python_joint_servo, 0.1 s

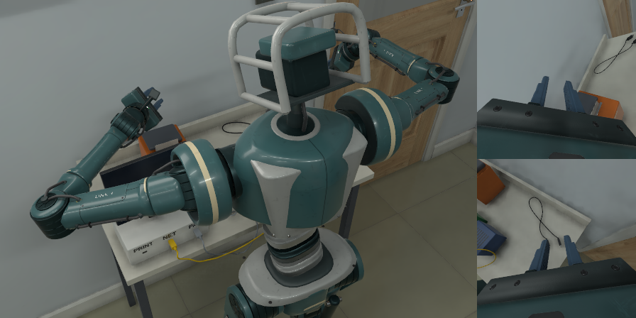R joints 63 75 -64 84 -71 57 -51, 542 -416 240, 48 43 -76, 74 -66 10, 30. L joints 54 68 -59 122 -137 22 -17, 533 170 336, 77 -59 -24, -52 -37 -77, 31. Torso joints 484. Base. Camera -645 434 1182, 67 -30 -68, -42 -91 -2
right.servo_j([1.106, 1.310, -1.117, 1.463, -1.232, 0.998, -0.889])
right.gripper.move(0.030)
left.servo_j([0.943, 1.182, -1.035, 2.121, -2.385, 0.378, -0.301])
left.gripper.move(0.031)
torso.move(0.484)
base.move(0.000, 0.000, 0.000)

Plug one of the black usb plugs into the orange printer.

right.servo_j([1.011, 1.295, -1.122, 1.428, -1.140, 0.936, -1.023])
left.servo_j([1.070, 1.164, -1.184, 2.092, -2.258, 0.315, -0.532])
